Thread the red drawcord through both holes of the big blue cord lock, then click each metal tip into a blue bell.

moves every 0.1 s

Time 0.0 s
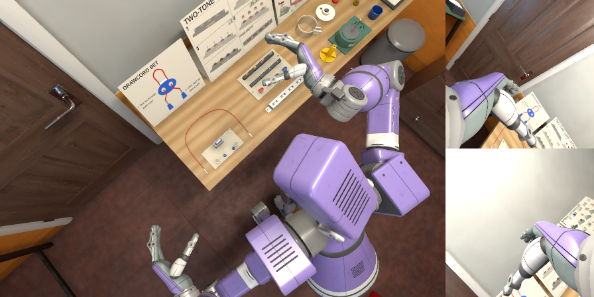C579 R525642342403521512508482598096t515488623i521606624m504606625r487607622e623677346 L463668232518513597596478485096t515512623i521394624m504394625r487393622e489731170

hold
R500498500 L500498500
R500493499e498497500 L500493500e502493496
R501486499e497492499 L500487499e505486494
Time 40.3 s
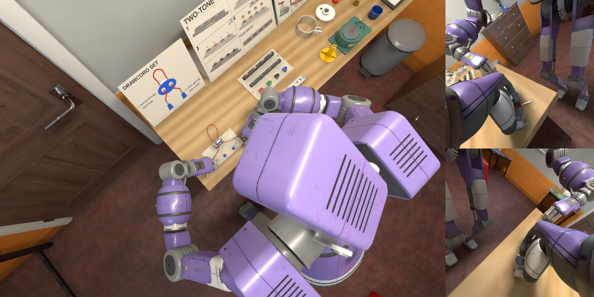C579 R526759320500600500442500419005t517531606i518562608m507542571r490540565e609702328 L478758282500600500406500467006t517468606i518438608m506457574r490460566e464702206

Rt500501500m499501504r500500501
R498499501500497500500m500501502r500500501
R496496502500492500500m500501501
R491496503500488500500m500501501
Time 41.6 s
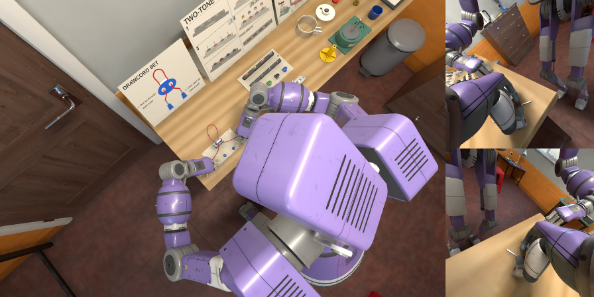C579 R521758322500600500459500409006t517532607i518563608m506544574r490540566e599703331 L478758282500600500405500470006t517468606i518438608m506457574r490460566e464702207

R501503500 L505501500500519500500
R501503500 L504501500500517500500
R502503500 L502502500500511500500
L501504500
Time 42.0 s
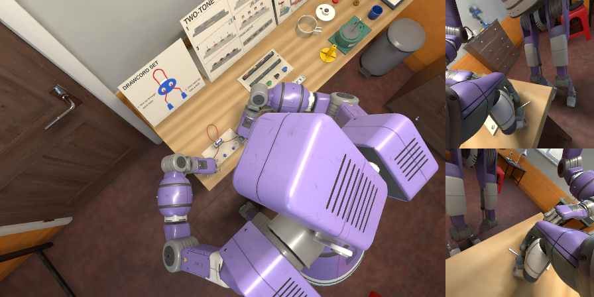C579 R521759322500600500458500409006t517532607i518562608m506544574r490540566e599703331 L480759282500600500400500493006t517468606i518438608m506457574r490460566e463701213

R501501499
L500501500
R500501500
Rt500502500i500497500 Lt500497500i500503500
Rt500504500i500495500 Lt500495500i501505500
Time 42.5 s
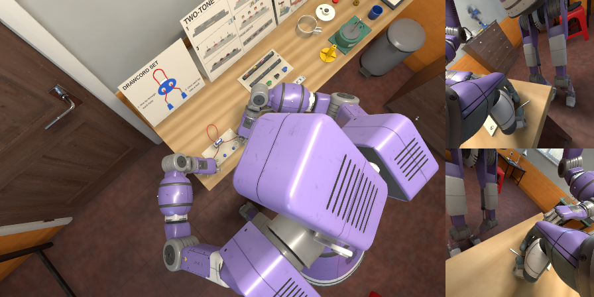C579 R522760321500600500458500409005t517532607i518562608m506544574r490540566e600703331 L480759282500600500400500493005t517468606i518439608m506457574r490460566e463702213

Li501505500
Ri500495500 Li501505500
Rt500502499i500495500 Li500505500
Lt500499500i500505500
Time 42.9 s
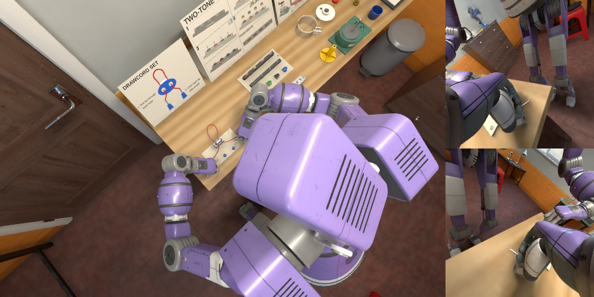C579 R522760321500600500458500409000t517536606i519556608m506544574r490540566e599703331 L480759282500600500400500493000t517463606i519445608m506457574r490460566e463702213

Rt500502500i500495500 Lt500498500i500504499
Rt500502500 Lt500497500
Rt500503500i500497500 Lt500496500
Rt500504500 Lt500500499
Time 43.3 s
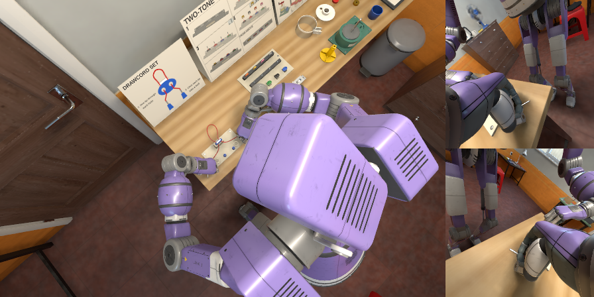C579 R522760321500600500458500409000t517538606i519552608m506544574r490540566e599703331 L480759282500600500400500493000t517461607i519448608m506457574r490460566e463702213

Rt500501499i500498499 Lt501498498i501503498m500500499r500500499
Rt501503498i501495498m500500498r500500498 Lt501495497i501506497m500500497r500500497
R500500500t501505497i501494497m500500497r500500497 L500499500
R500497500m500500497 L500496500m500500497r500500497
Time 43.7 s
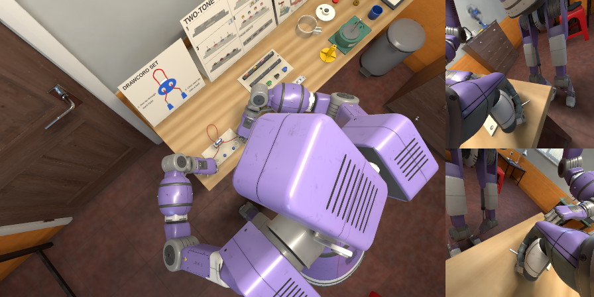C579 R522760321500600500458500409000t517538607i519552608m506544572r490540564e600703331 L480759282500600500400500493000t518462606i519448608m506457572r490460563e463702213

R500494500m500500497r500500497 L500493500m500500497r500500497
R500494500m500500497r500500497 Lm500500497
Rm500500497 L500498500m500500497r500500497
Rm500500497r500500497
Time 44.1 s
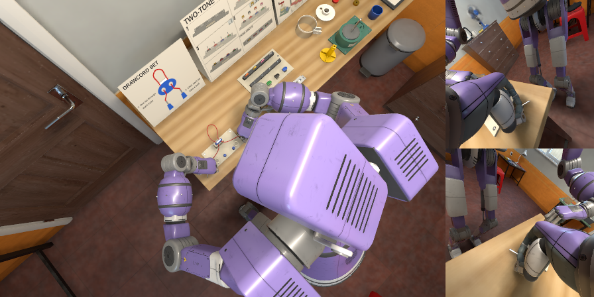C579 R522758321500600500458500409000t517538607i519552608m506544569r490540561e600703332 L480758282500600500400500493000t518462607i519448608m507456568r490460560e463701213

Lm500500497r500499497
Rt501508496i502493495m500500497r500501497 L500500500500499500500t501492496i502507496m500500497
R500497499502504504500t502513493i503488492r500501499 L500497500503493501500t502487493i503512492m500499498r500499499
R500493499504508508500t503518488i503483487m500501498r500501499 L500493500507487502500t502482489i503516488m500499499r500498499
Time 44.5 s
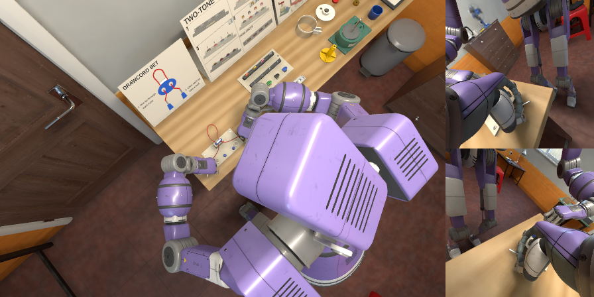C579 R522757322498600501457500410000t517539607i522552608m506544565r490541558e601703331 L480757282500600502401500489000t518461607i521449608m507456565r490459557e463701211

R501491499506509509500t503518488m500501498r500501499 L501491500508484503500t503482488i502517487m500499499
R500491499506509509500 L501491500508483503500
R500491499506509510500r500501499 L501492500509482503500t503482488i504516488m500500499r500499499
R500492499505508509500m500500499 L501492500508484502500t502486491i503513491m500500499
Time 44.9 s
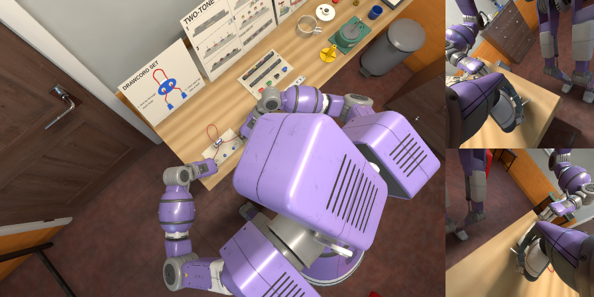C579 R521753321485598511445501417000t516539607i519552608m506545563r490542557e611701329 L480753283493599513407498464000t517461607i519449608m507455564r490457556e465700198

R500495499503505505500t503514491i503486490r499501499 L501495500505491501500t502490495i502509495m500499498
R500499500501502502500t502510494i502490493m500501499 Lt502491495i502508495
Rt502509495i502491494 Lt502492495
R500500500 Lt501495497i501505497m500501502r500501501
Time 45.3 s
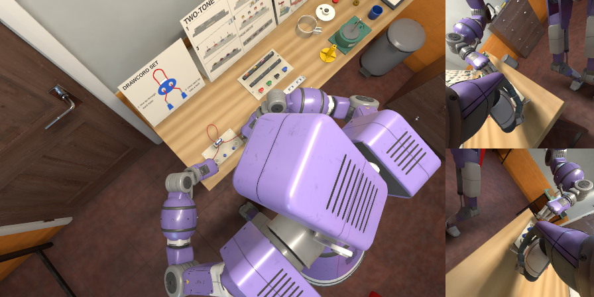C579 R521752322480597514441500419000t517539607i519552608m506546562r489543556e615701327 L480752283491598517410499457000t517461607i519449608m507454562r490456556e466700195

L499501500499501500500m500501504r500501502
L497507499496503498500m500501504r500502503
L495513499492506496500
L495514500490507496500t501493496i501506496
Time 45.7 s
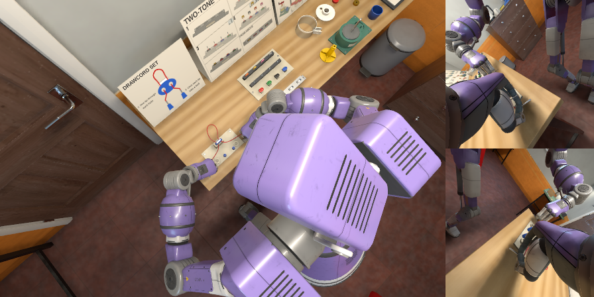C579 R521752321481597514441500419000t517539607i519552608m506546562r489543556e615701327 L479755282494599511408499461000t517461607i519449608m507456566r490458559e465701198

L496512500491507496500
L498509500493506497500t502492495i502507495m500500499r500499499
L499507500495504498500
L500503500497502499500t501495497i501503497m500500501r500500501
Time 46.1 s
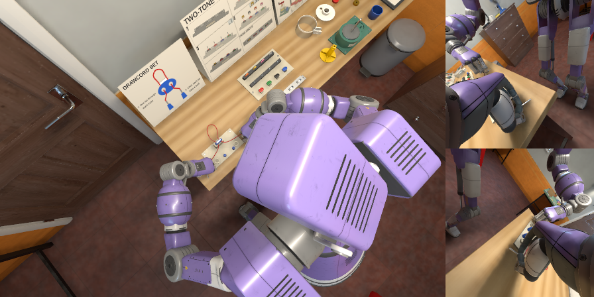C579 R521752321481597514441500419000t517539607i519552608m506546562r489543556e615701327 L478759282500600501405500469000t517461607i519449608m507456565r490458558e464702206

Lt501502499i500495499m500500502r500501505
Lt501506501i499490500m499501507r500502507
Lt500508501i498489500
Lt500505500m500500502r500501503
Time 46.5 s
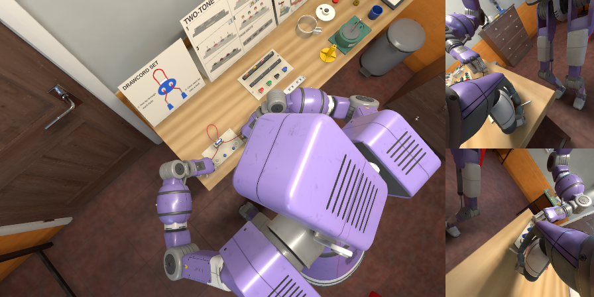C579 R521752321481597514441500419000t517539607i519552608m506546562r489543556e615701327 L478759282500600500405500470002t518466607i518440608m506457571r490460565e464702207

Li500498500m500500502
Lm500500502r500500501
hold
Lm500500502
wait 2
L502501499500507500500
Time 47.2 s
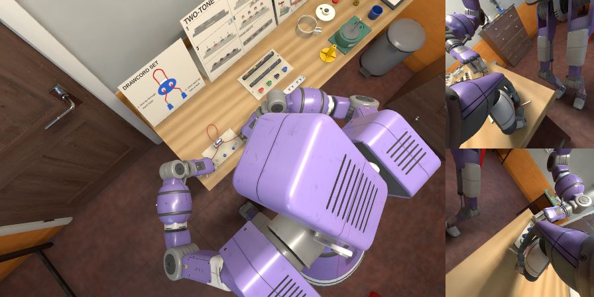C579 R521752321481597514441500419000t517539607i519552608m506546562r489543556e615701327 L478759282500600500405500470005t518468606i518438608m506457574r490460566e464702207

L503501498500513499500t500498500i500503500
L502501499500510499500t500495500i500505500
L501501499500504500500
Li501505500
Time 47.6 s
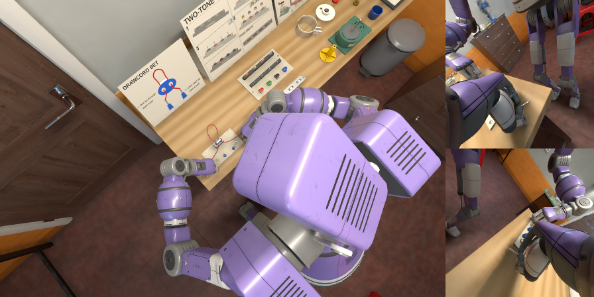C579 R521752321481597514441500419000t517539607i519552608m506546562r489543556e615701327 L479760281500600500402500482000t518464606i518442608m506457574r490460566e464702209

Li501505500
Lt500499500i501505500
Lt500498500i500504500
Lt500498500
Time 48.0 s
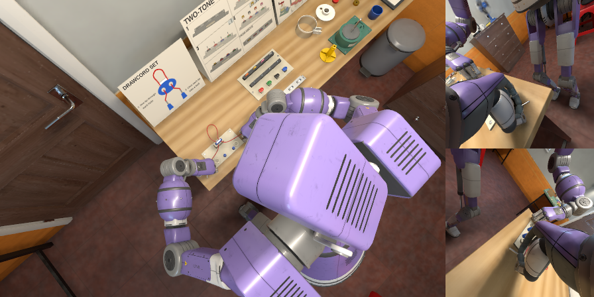C579 R521752321481597514441500419000t517539607i519552608m506546562r489543556e615701327 L479760281500600500402500482000t518462606i519448608m506457574r490460566e464702209

L500499500t500496500
L500496500t500499499i500502499m500500499
L500494500t500497497i501505497m500500497r500500497
L500495500t500496496i501506496
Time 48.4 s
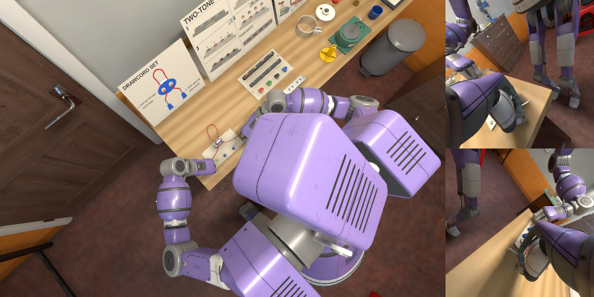C579 R521752321481597514441500419000t517539607i519552608m506546562r489543556e615701327 L479758281500600500402500482000t517462607i519448608m506457573r490460565e463701209

Lt501495497i501505497m500500497r500500497
Lt501496498i501504498m500500497r500500497
Lt500497499i500503499m500500497r500500497
L500499500501499500500t500496498i500504498m500500497r500499498
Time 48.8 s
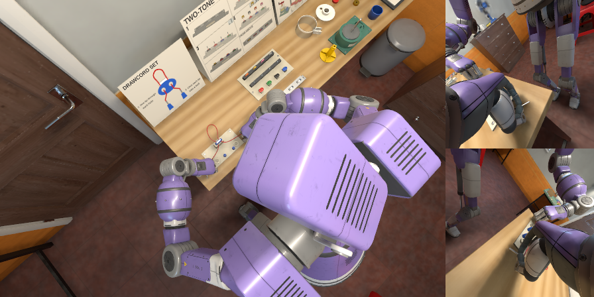C579 R521752321481597514441500419000t517539607i519552608m506546562r489543556e615701327 L479758281500600500402500482000t518463606i519449608m506457569r490460561e463701209

L500496500504494502500t500493497i501506496r500499498
L501494500507488503500t501491495i502508494m500500497r500499498
L501493499509485503500m500500497r500499497
L501492500510484503500
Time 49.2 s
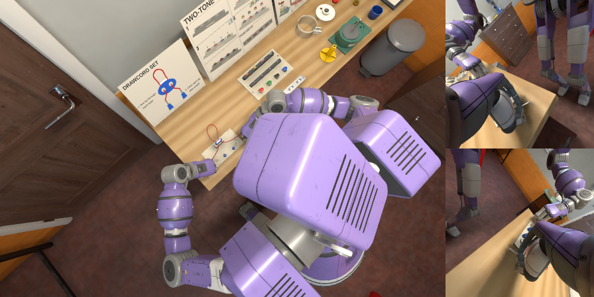C579 R521752321480597514441500419000t517539607i519552608m506546562r489543556e615701327 L479755281496600509405499468000t517462607i519449608m507457566r490459558e464701201

L501491500510484504500m500499498r500499498
L501491500509485504500t501490494i502509494
L500495500506491502500t501491495i502508495m500499498r500499499
hold
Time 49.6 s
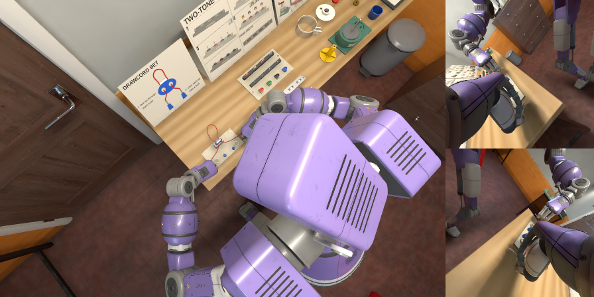C579 R521752321480597514441500419000t517539607i519552608m506546562r489543556e615701327 L479752282489597519414500450000t518462607i519449608m507456564r490457556e467699191

L500500500m500499499
hold
L501499500501500501500
R502496501503501503500 L502493502506498504500
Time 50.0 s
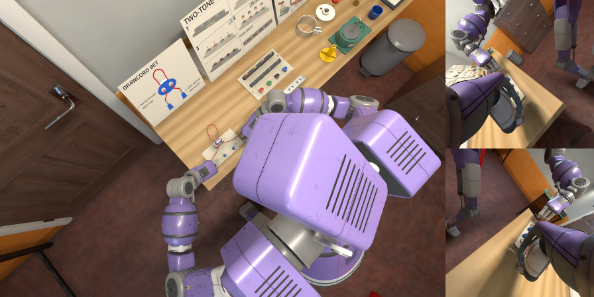C579 R521752321481597514441500419000t517539607i519552608m506546562r489543556e615701327 L479752282488597520414500449000t518462607i519449608m507455563r490457556e467699190

R503493502505502506500 L504486504511497507500
R504492501506503507500 L508485507514497509500
R504493502506503507500 L511487512515496509500
R504494502506503507500 L514490515514496509500
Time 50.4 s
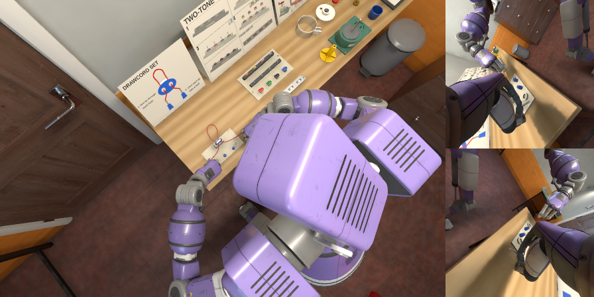C579 R522749322472593523438501422000t517539607i519552608m506546562r489543556e621699326 L481746286475590537417500445000t518462607i519449608m507455563r490457556e470699184

R503495502507503507500 L515492517514496509500
R502496501507503507500 L516495517514496509500
R502496501506503507500 L517497517515496509500t501490495i502509494
R503497501506502507500 L516499516514496509500t501489494i502510493
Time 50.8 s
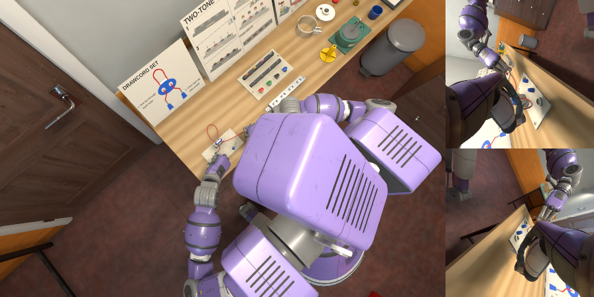C579 R523747323464587533434502425000t517539607i519552608m506546562r489543556e627697323 L488743294462576552420501440000t518462607i519449608m507455563r490457556e480706183

R503498500506502507500 L515501514514496509500t501488493
R502499500507503507500 L513503512515496509500i502511493
R501500500507503507500 L512503510515496510500t501487493i502512492
R501500500506503507500 L510504508514496510500t502485492i503513491
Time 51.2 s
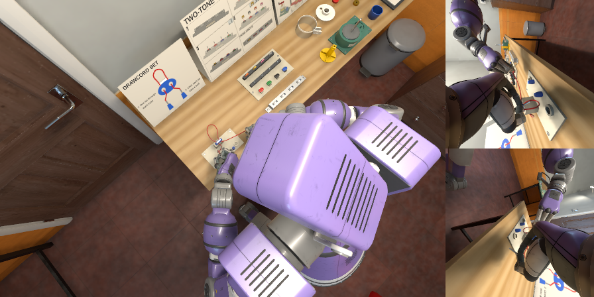C579 R524746324457580543431502427000t517539607i519552608m506546562r489543556e632697318 L493743300449558564423504436000t518462607i520449608m507455563r490457556e495712181

R501501500506503507500 L508505506514496509500t502485491
R501502500506503507500 L506506503514497509500
R501502500507503507500 L506506500513497509500
R501502499507503507500 L504505499509498506500t502484490i503514490
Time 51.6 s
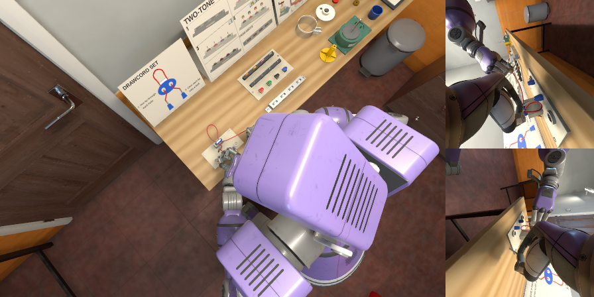C579 R524746324451571551428501431000t517539607i519552608m506546562r489543556e635698311 L495744301440537571426507433000t518462607i519449608m507455563r490457556e508713179

R501502499506502507500 L502504500504499503500t502483489i503515489
R500502500503501504500 L500502500501499501500
Li503515489
R500500500 Li503516488
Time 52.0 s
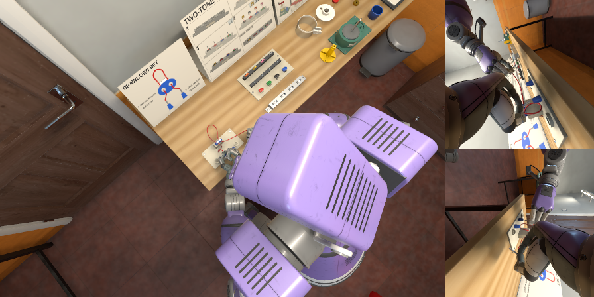C579 R524746324448565556427500432000t517539607i519552608m506546562r489543556e637699306 L496745301438532571427508432000t518462607i520449608m507455563r490457556e511714179

hold
Lt502482488
L500500500502500502500t502481487
L501501498506500507500i504517487
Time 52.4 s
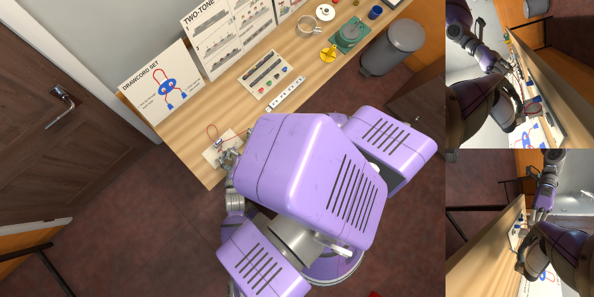C579 R524746324448565556427500432000t517539607i519552608m506546562r489543556e637699306 L496745301437531572427508433000t518462607i519449608m507455563r490457556e511714179

L503502496510499511500
L504502496512498513500
L504503497511499512500
L502504498507500508500
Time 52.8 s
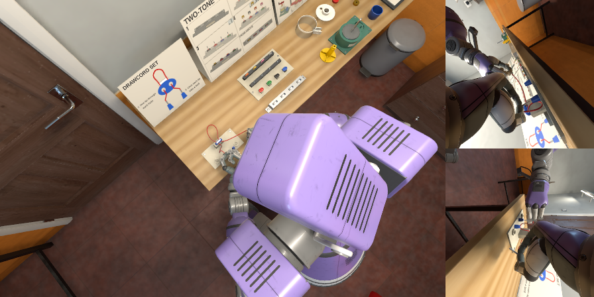C579 R524746324448565556427500432000t517539607i519552608m506546562r489543556e637699306 L497745300433508574426506433000t518462607i519449608m507455563r490457556e518714179

L500504499
L500504500
L500503501
hold
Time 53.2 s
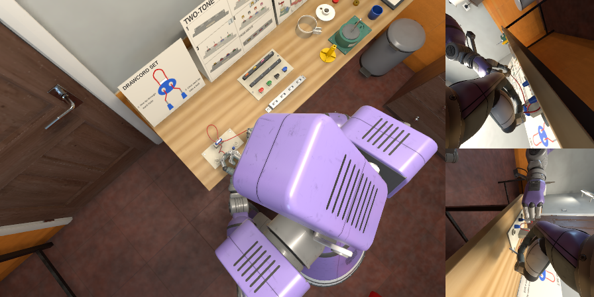C579 R524746324448565556427500432000t517539607i519552608m506546562r489543556e637699306 L497746300433505574426505433000t518462607i519449608m507455563r490457556e518714180

L500502500
hold
hold
L500504499
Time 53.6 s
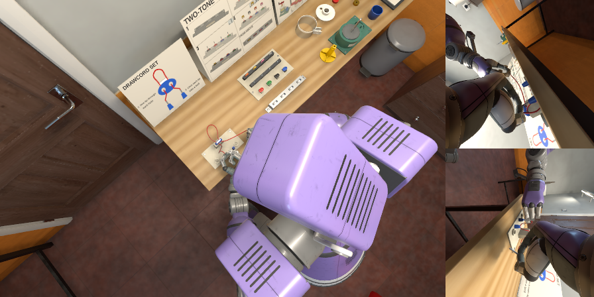C579 R524746324448565556427500432000t517539607i519552608m506546562r489543556e637699306 L497746300433505574426505433000t518462607i519449608m507455563r490457556e518714180

L500507499
L499510498
L499511498
hold
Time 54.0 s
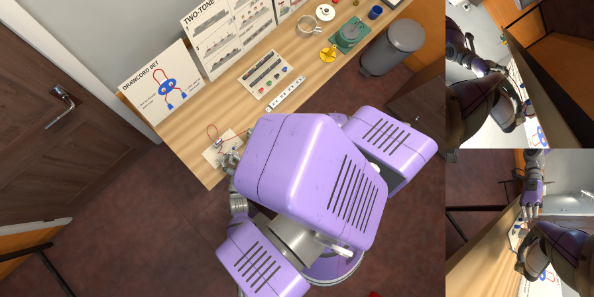C579 R524746324448565556427500432000t517539607i519552608m506546562r489543556e637699306 L497748299433504574426506433000t517462607i519449609m507455563r490457556e518715180

L500506499
hold
hold
L500503499t503483489i504515488m500500501
L500501500500500500500t502491494i502506494m500502503r500502504
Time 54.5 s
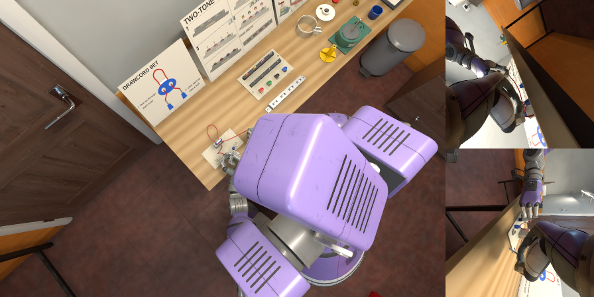C579 R524746324448565556427500432000t517539607i519552608m506546562r489543556e637699306 L497748299433504574426505433000t517462607i519449609m507455563r490457556e518715180

L500500500t501502498i500494498m500501506r500501505
Lt500506501i499490500m500500506r500503507
L504499496t501508502i497489500m500500506r500501507
L507496491499500499500t500505501i498494501m500500506
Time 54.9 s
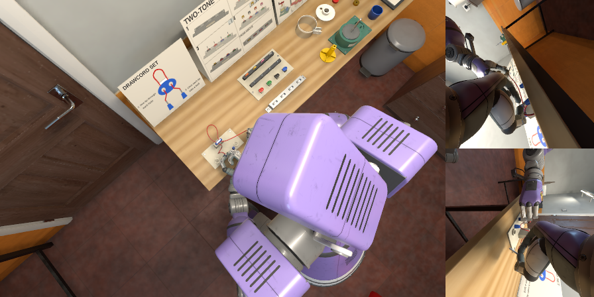C579 R524746324448565556427500432000t517539607i519552608m506546562r489543556e637699306 L498748299433504574426506433003t517466607i519440608m507456570r490460564e519714180

L505491486494500495500i499499500
R499498499501500501500 L500486482489500492500
R490490491505498503500e496511483 L491486478486501490500
R481482482509495506500e490520470 L483490477486501489500
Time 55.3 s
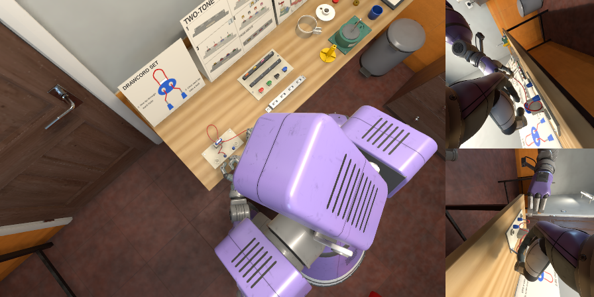C579 R522744323446562557427501431000t517539607i519551608m506546562r489543556e636701303 L497744291435521573426503433005t518468607i518438608m507456574r490460566e516709170

R472487475512494508500e481527460 L476493477487500489500
R466496472512494508500m500499500e474528457 L471495478487500489500
R468505474512494508500t502511493i502490493e475521465 L469499483486500489500
R474510478512493508500t502510494i502491494e481513477 L468502489486500489500e453482498
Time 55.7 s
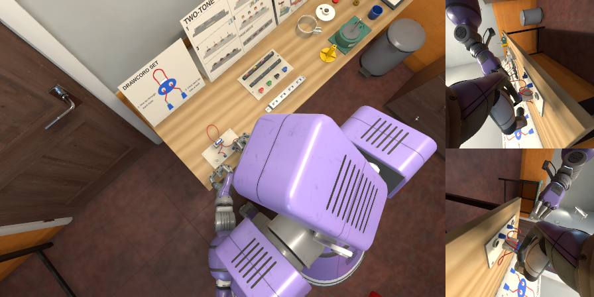C579 R509741312435544561434505425000t517539607i519552608m507545562r489543556e627712287 L486743282441546566426502432005t518468607i518439608m507456574r490460566e498700163

R484512486510494507500t502511494i502490493e491506492 L472506497486500489500e456487507
R493511492507496505500t502509495i502491495e497501502 L477508502487500490500
R498507497504498503500e500500505 L486506503492500494500
R500503499
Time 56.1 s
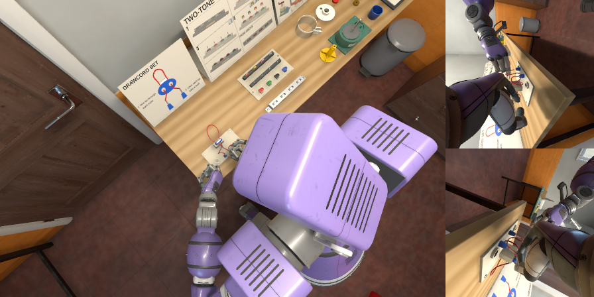C579 R504745308428532561438509422000t517538607i519551608m507545562r489543556e624713285 L477746281448564557426500432005t518468607i518439608m507456574r490460566e482696167

hold
L500499500500500500500
L500500500
R500501500501500501500
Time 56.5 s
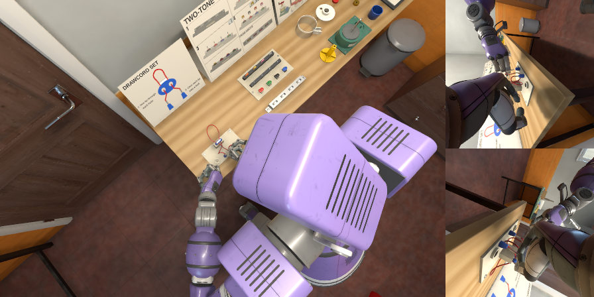C579 R504745308428532561438509422000t517538607i519551608m507545562r489543556e625713285 L477746281448564556426500432005t518468607i518439608m507456574r490460566e482696167

R502501498505499505500
R504501497509498510500
R504502497511498513500
R504503498511498512500
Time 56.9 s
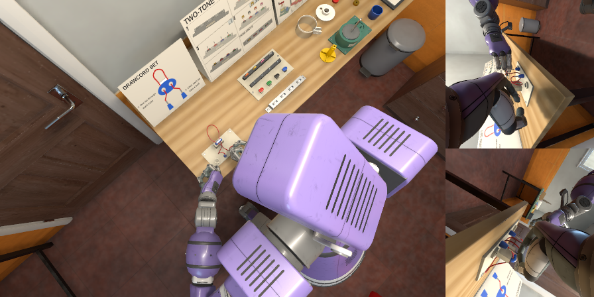C579 R505745307424515563438510422000t517538607i519551608m507545562r489543556e627711293 L477746281448564556426500432005t518468607i518439608m507456574r490460566e482696167

R503504498507499507500
R501504499
R500504500500500501500
R500504500
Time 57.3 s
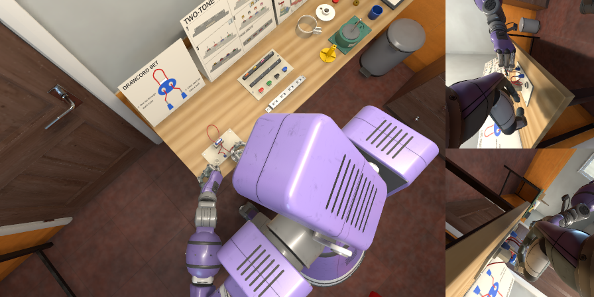C579 R505746306422506563438511422000t516538607i519551608m507545562r489543556e627710298 L477746281448564556426500432005t518468607i518439608m507456574r490460566e482696167

hold
Rt502511493i502490493
Rt503513492i503488491
Rt503515491i503487490
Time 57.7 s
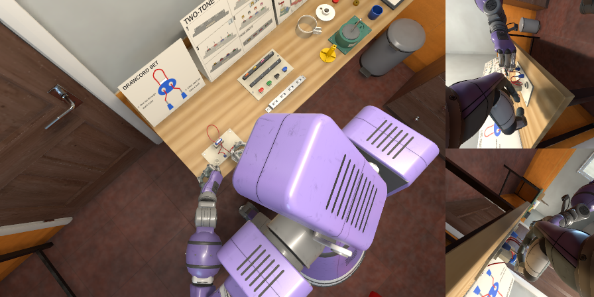C579 R505746306422506563438510422000t517538607i519551608m507545562r489543556e626710298 L477746281448564556426500432005t518468607i518439608m507456574r490460566e482696167

R500503500t503517489i503484488
R501505500t504519488i504483487
R502508500
R502510500t504519487
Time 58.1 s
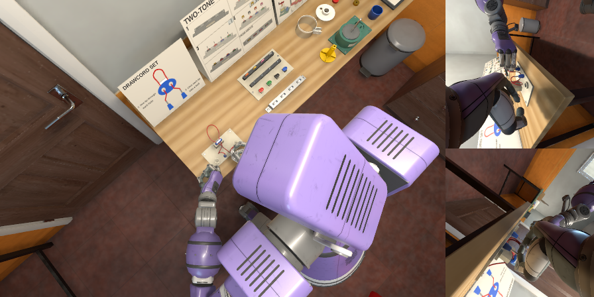C579 R506747306422505563438510422000t516539607i519551609m507545562r489543556e626710299 L477746281448564556426500432005t518468607i518439608m507456574r490460566e482696167

R503511500
R502508501
hold
hold
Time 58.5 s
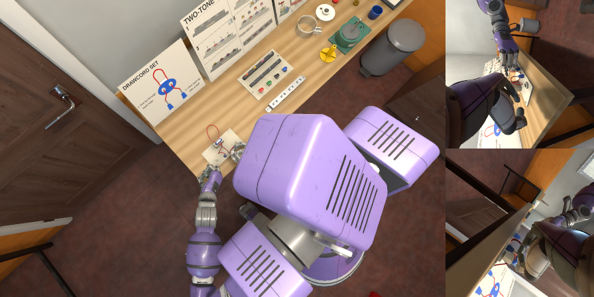C579 R506748307422505563438510422000t515539607i519552609m507545562r489543556e626710300 L477746281448564556426500432005t518468607i518439608m507456574r490460566e482696167

hold
hold
hold
R500503500t506517489i504484488m500500501r501500501
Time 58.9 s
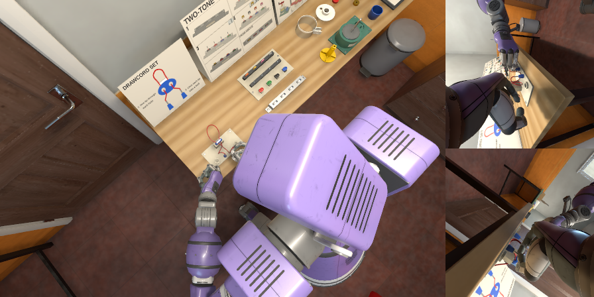C579 R506748307422505563438510422000t514539607i519552609m507545562r489543556e626710300 L477746281448564556426500432005t518468607i518439608m507456574r490460566e482696167

R500501500500500500500t504508494i502494493m500500502r501498504
R500500500t503497500i499506498m500499507r501496507
Rt503493500i499510499m500497509r500498506
R505500496t502492501i497510500m500499508r500499506
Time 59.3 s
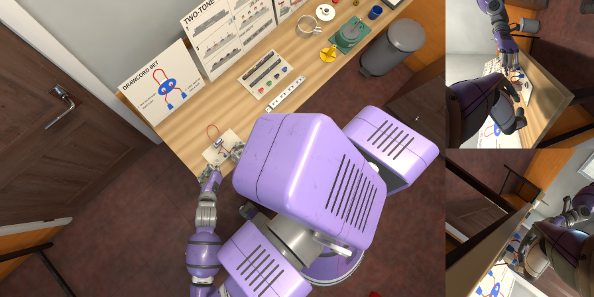C579 R506749307422506563438510422000t517537606i519556607m507543569r490540562e626710300 L477746281448564556426500432005t518468607i518439608m507456574r490460566e482696167

R508495493499500499500i498506501m500500506r500500504 L499499500t500502500i500498500
R511491491494502495500t500499500i499501500 L496496497499500499500
R513487493489504491500t500497500i500502500 L492493495498500498500t500502500i499498500
R515486499487504489500 L490492494498500498500t500504500i499496500
